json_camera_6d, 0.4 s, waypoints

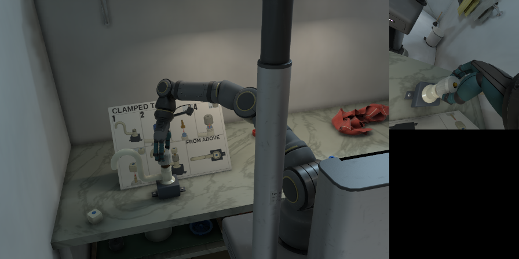R -101 84 1124, 5 89 46, -34 45 -82, 38, tips 11 12 104, 20 62 105, 6 63 106. Base. Camera 742, -6 -89 -46
{"arm": {"position": [-0.101, 0.084, 1.124], "rotation": [0.938, 0.116, -0.327, -0.343, 0.451, -0.824], "gripper": 0.038, "thumb": [0.011, 0.012, 0.104], "index": [0.020, 0.062, 0.105], "middle": [0.006, 0.063, 0.106]}, "base": [0.000, 0.000, 0.000]}

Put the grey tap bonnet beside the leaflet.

{"arm": {"position": [-0.097, 0.038, 1.101], "rotation": [0.799, 0.255, -0.544, -0.600, 0.394, -0.696], "gripper": 0.024, "thumb": [0.012, 0.029, 0.101], "index": [0.019, 0.054, 0.104], "middle": [0.005, 0.054, 0.103]}, "base": [0.000, 0.000, 0.000]}
